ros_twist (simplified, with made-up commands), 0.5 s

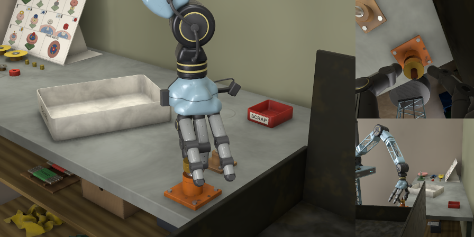R 777 -151 91, -2 -6 -100, -21 -98 6, 48, tips 0 -37 176, 30 124 157, 0 35 178, -30 124 157. Camera 278 -994 603, 44 80 -40, 87 -49 -1

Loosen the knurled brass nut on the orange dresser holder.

twist: {linear: {x: 0.000, y: 0.000, z: 0.000}, angular: {x: -0.02, y: 0.01, z: -1.91}}
gripper: {position: 0.048}
thumb: {thumb_x: 0.000, thumb_y: 0.000, thumb_z: 0.000}
index: {index_x: 0.000, index_y: 0.000, index_z: 0.000}
middle: {middle_x: 0.000, middle_y: 0.000, middle_z: 0.000}
ring: {ring_x: 0.000, ring_y: 0.000, ring_z: 0.000}
